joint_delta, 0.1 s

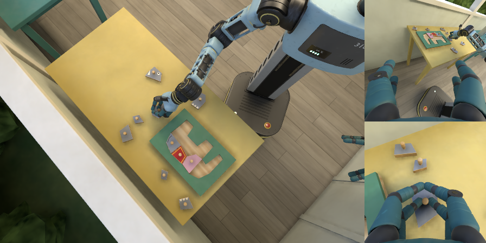R joints -9 30 13 108 -3 -75 142, 455 -528 39, 41 -57 -71, -81 -59 0, 0, tips 19 -8 129, 19 5 128, -19 12 131, -19 -12 131. L joints -7 48 19 134 -84 74 -103, 406 187 248, 37 -77 -52, -77 -57 30, 112, tips 19 66 131, 19 -66 131, -19 -66 131, -19 66 131. Torso joints 680. Base. Camera 656 -310 976, -20 -9 -97, -38 92 -1

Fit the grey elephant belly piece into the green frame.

R500503503508505493495500t500508497i500488494m500481492r500519492 B500500500
